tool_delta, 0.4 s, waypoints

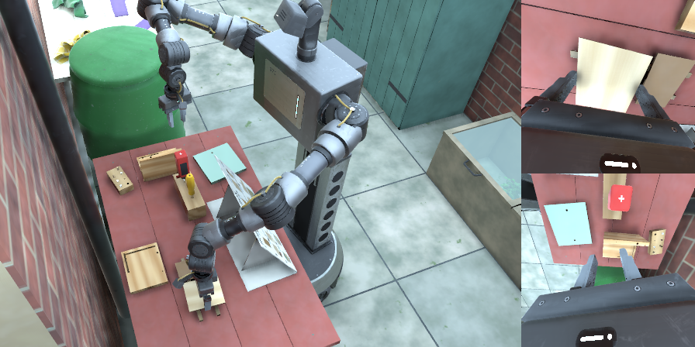R -261 1271 1357, -1 100 -4, -76 -4 -64, 41. L -134 1520 796, -3 100 1, -30 -2 95, 105. Base. Camera 1576, 3 75 66, 100 -4 0

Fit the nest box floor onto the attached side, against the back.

R605545448490507446500 L494574433468526540490 B500500500
